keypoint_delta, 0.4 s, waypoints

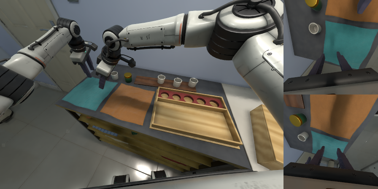R -200 329 387, -45 87 19, -22 10 -97, 53. L -330 355 518, -12 97 21, -3 21 -98, 52. Base. Camera 471, 0 74 67, 100 0 0

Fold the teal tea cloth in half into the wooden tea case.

R461532511521497514478483548 L450509485438482513493501490 B500500500
